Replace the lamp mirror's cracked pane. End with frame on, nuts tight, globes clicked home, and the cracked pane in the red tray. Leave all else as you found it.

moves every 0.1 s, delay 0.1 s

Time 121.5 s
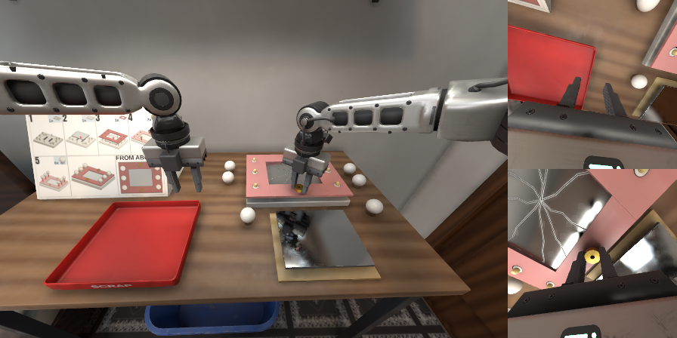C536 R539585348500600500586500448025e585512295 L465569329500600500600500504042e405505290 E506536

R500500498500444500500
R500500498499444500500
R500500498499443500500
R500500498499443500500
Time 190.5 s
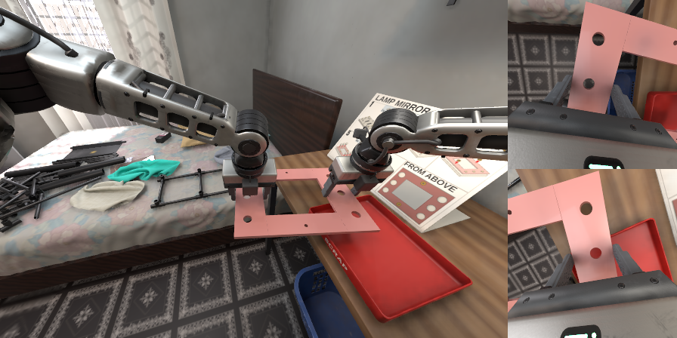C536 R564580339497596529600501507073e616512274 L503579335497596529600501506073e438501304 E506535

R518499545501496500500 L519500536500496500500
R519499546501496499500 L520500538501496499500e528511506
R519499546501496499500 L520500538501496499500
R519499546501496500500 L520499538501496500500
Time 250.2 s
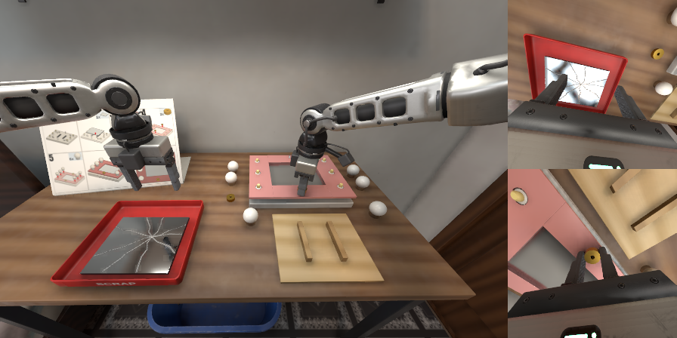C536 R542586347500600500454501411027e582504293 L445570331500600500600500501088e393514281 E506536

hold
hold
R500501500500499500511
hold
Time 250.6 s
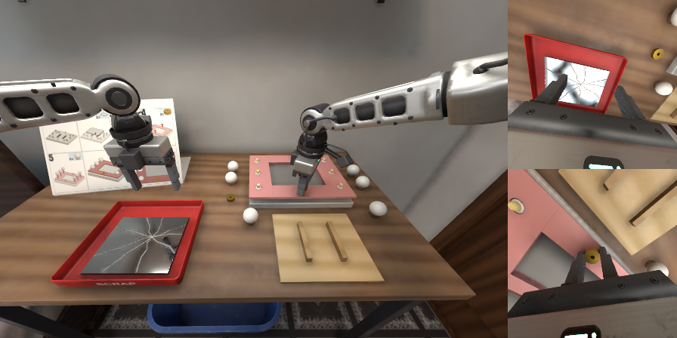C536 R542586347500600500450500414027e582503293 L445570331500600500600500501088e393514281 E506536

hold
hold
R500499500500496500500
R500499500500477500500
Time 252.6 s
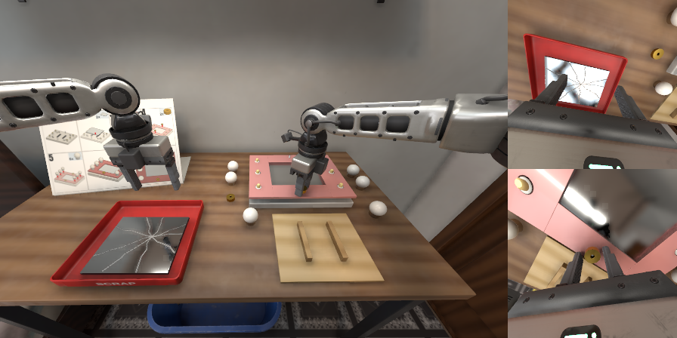C536 R542586347500600500555500584038e590516295 L445569331500600500600500501088e393514281 E506536

R500500500500445500500
R499500500500444500500
R500501500500445500500
R500500500500445500500
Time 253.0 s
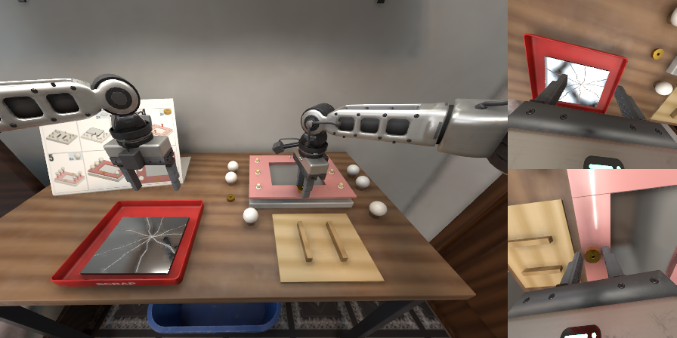C536 R542586347500600501476499597038e590518295 L445570331500600500600500501088e393514281 E506536

R500500500500445499500
R500500500500444499500
R500500499499444500500e500501500
R500500500499445500500
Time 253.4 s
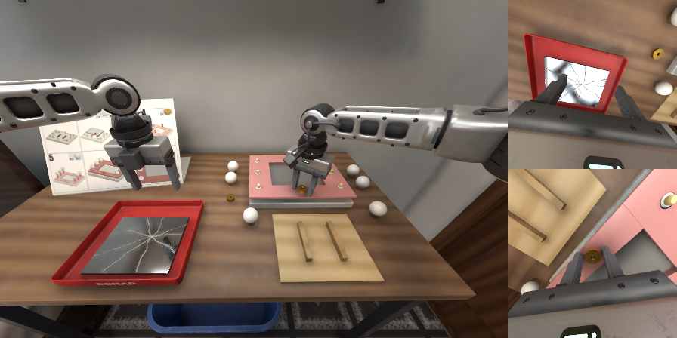C536 R542586347500600501413500549038e591521295 L445570331500600500600500501088e393514281 E506536

R500500501500445500500
R500500500500445500500
R500500500500448500500
R500500500500467500500
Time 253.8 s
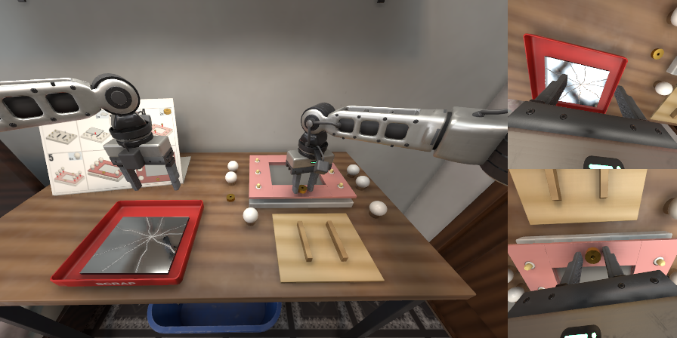C536 R542585347500600500405500470038e591522295 L445569331500600500600500501088e393514281 E506536

hold
R500500500
hold
R500500500500500500478
hold
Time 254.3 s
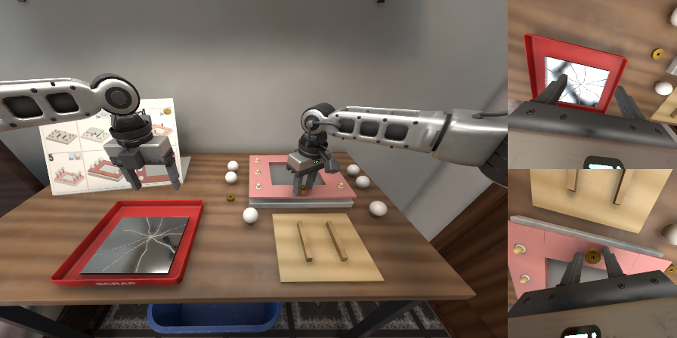C536 R542585347500600500412500453038e592523295 L445569331500600500600500501088e393514281 E506536

hold
hold
R500500500500504500500
R500500500500523500500
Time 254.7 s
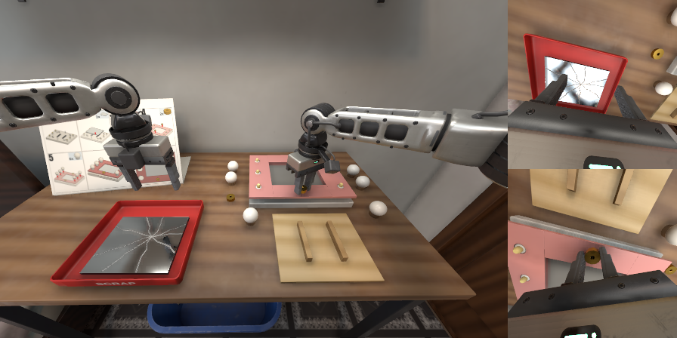C536 R542586347500600500412500452027e592523295 L445569331500600500600500501088e393514281 E506536

R500500500500543500500e498493500
R500500500500553500500
R500500500500555500500
R501500500500555500500
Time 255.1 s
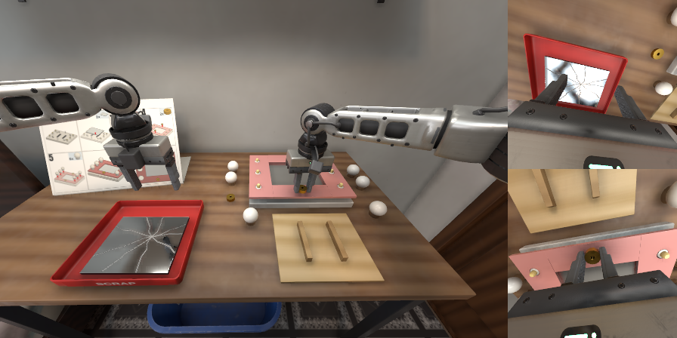C536 R542586347500600500400500503027e591521295 L445569331500600500600500501088e393514281 E506536

R501500500500555500500
R501500500500556500500
R501500500500556500500
R501500500500556500500
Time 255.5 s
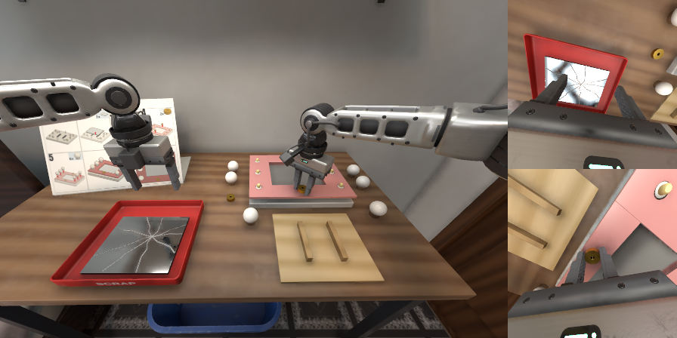C536 R541586347500600500434500575027e591520295 L445569331500600500600500501088e393514281 E506536

R502500500500555500500e499493499
R502500500500555500500
R502500499500556500500
R502500499500556500500
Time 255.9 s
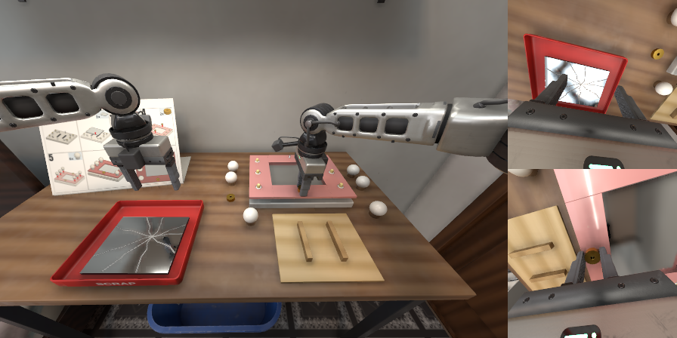C536 R541586347500600500509500600027e590518295 L445569331500600500600500501088e393514281 E506536

R502500499500555499500
R502500499500555499500e497491499
R502500498500556500500
R501500498500556500500
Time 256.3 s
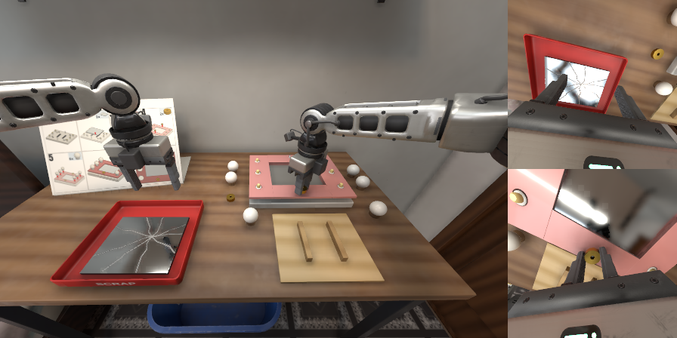C536 R541586347500600501579500561027e589515295 L445569331500600500600500501088e393514281 E506536

R501500498499555500500
R501500498499555500500
R501500498499555500500
R501500498499555500500e495490499
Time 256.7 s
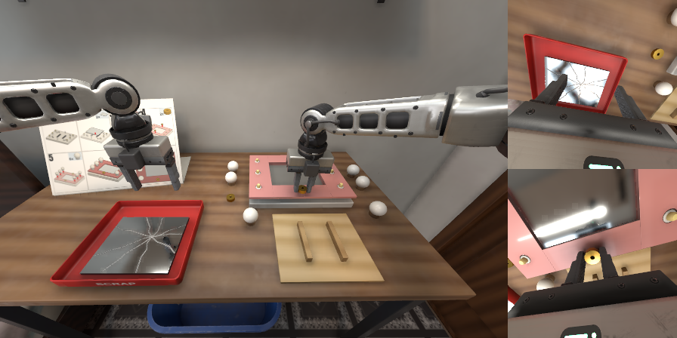C536 R542586347500600501599500484027e588513294 L445570331500600500600500501088e393514281 E506536

R500500498499556500500
R500500498500556500500
R500500498500555500500
R500500498500555501500
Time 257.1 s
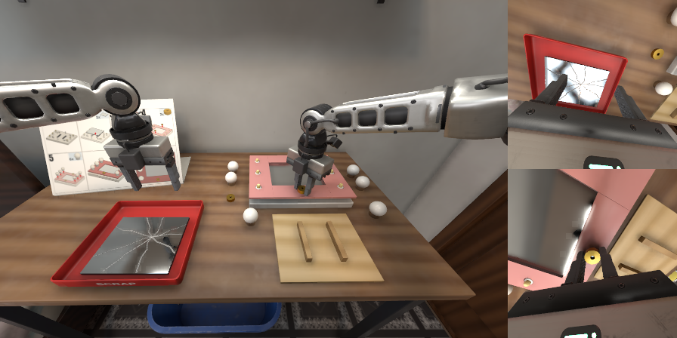C536 R542586347501600501555500417027e586509294 L445570331500600500600500501088e393514281 E506535

R500500499500555501500
R500500499500555500500
R500500499500552500500
R500500499500533500500
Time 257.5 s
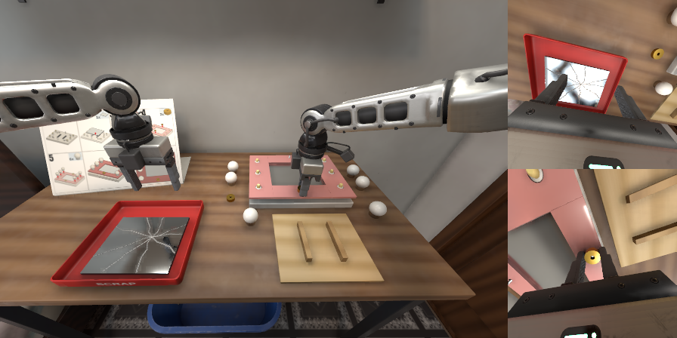C536 R542586347500600500478500403027e584506294 L445570331500600500600500501088e393514281 E506536

R500500500500512500500
hold
hold
R500500500500500500511
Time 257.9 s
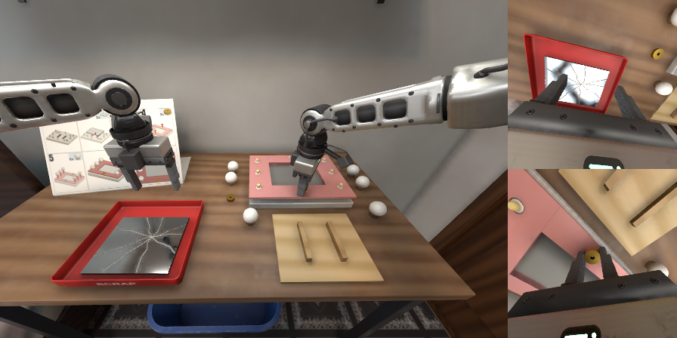C536 R542586347500600500450500413027e583505294 L445570331500600500600500501088e393514281 E506536

hold
hold
hold
R500500500500488500500
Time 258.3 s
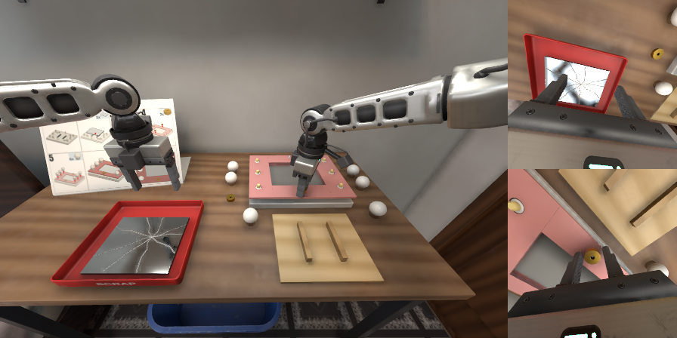C536 R542586347500600500450500413038e583505294 L445570331500600500600500501088e393514281 E506536

R500500500500466500500e502503500
R500500500500450500500
R500500500500445500500
R500500500500445500500
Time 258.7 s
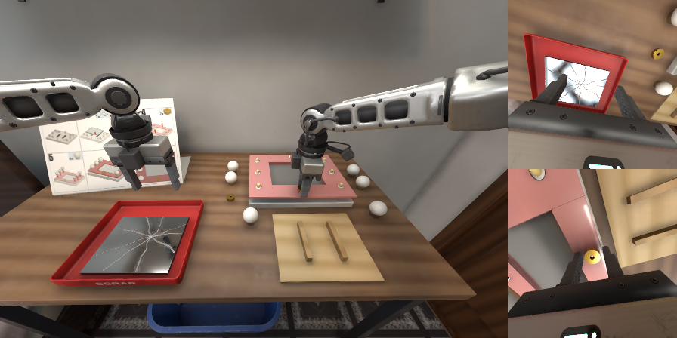C536 R542586347500600500501500400038e584506294 L445569331500600500600500501088e393514281 E506536

R500500500500445500500
R500500500500444499500
R500500500500444499500
R500501500500445500500
